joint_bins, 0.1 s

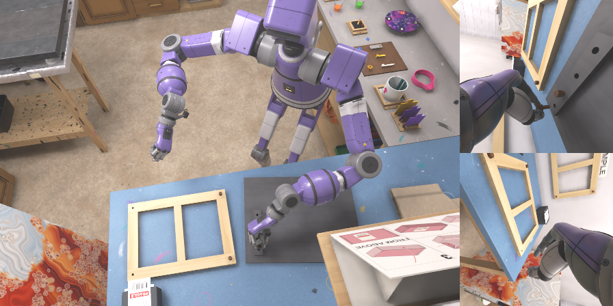R joints 70 69 -51 115 36 -51 -8, 566 -321 165, 51 -49 -71, 69 73 -1, 13, tips 15 27 124, 15 66 126, 6 43 74, -10 41 65. L joints 74 42 -62 92 27 -45 -13, 645 193 66, 55 39 -74, -58 82 1, 1, tips 15 -34 124, 16 -57 125, 6 -43 67, -10 -40 59. Torso joints 445. Base. Camera 914 285 1230, -41 -29 -87, -52 86 -4

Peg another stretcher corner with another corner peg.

130 118 126 129 126 124 126 33 128 128 128 128 128 128 128 128 128 128 128 128 134 132 130 136 133 118 129 0 128 128 128 128 128 128 128 128 128 128 128 128 128 128 128 128
